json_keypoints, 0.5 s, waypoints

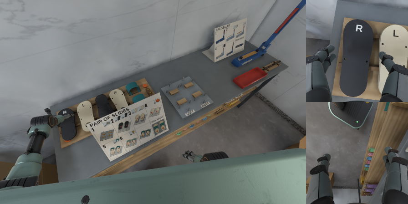R 165 -237 927, 6 0 -100, 85 53 5, 126, tips 0 -75 146, 12 74 147, -12 74 147. L 542 538 886, 48 23 -85, 43 -90 0, 107, tips 0 63 145, 12 -61 146, -12 -61 146. Base. Camera 120 -8 1649, 54 -7 -84, -13 -99 0
{"right": {"points": [157.5, -237.2, 1046.3, 103.1, -275.9, 922.7, 226.7, -198.3, 930.3], "thumb": [0.0, -74.9, 145.6], "index": [11.5, 73.7, 146.7], "middle": [-11.5, 73.7, 146.7]}, "left": {"points": [483.9, 510.7, 987.6, 568.8, 480.3, 886.1, 514.5, 595.2, 885.9], "thumb": [0.0, 62.8, 145.3], "index": [11.5, -61.5, 146.5], "middle": [-11.5, -61.5, 146.5]}, "base": [0.0, 0.0, 0.000]}

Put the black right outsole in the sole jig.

{"right": {"points": [157.5, -237.1, 1046.3, 103.2, -275.6, 922.7, 226.7, -198.1, 930.5], "index": [11.5, 73.6, 146.8], "middle": [-11.5, 73.6, 146.8]}, "left": {"points": [486.0, 511.3, 935.0, 570.0, 480.6, 832.6, 515.5, 595.9, 832.8], "thumb": [0.0, 62.7, 145.4], "index": [11.5, -61.8, 146.4], "middle": [-11.5, -61.8, 146.4]}, "base": [0.0, 0.1, 0.000]}
